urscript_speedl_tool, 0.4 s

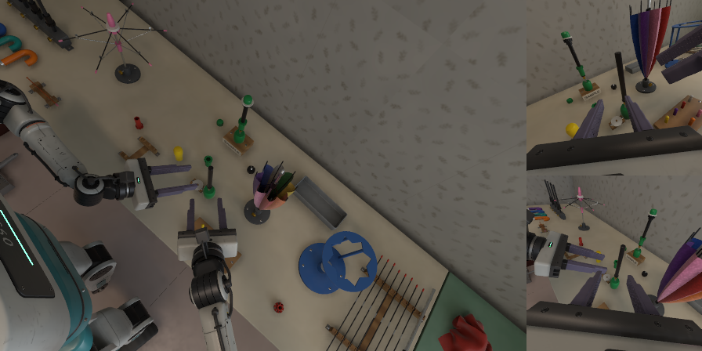R -7 752 232, -8 55 83, 100 0 10, 60. L -62 816 331, 84 40 36, 37 4 -93, 50. Base. Camera 935, 18 90 39, 98 -19 0

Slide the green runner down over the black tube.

speedl(in_tool([0.000, 0.000, 0.000, 0.00, 0.00, 0.00]), a=5) # right
rq_move(136) # right
speedl(in_tool([-0.033, -0.124, 0.116, -0.04, -0.80, 0.03]), a=5) # left
rq_move(156) # left
set_base([0.000, 0.000, 0.000])
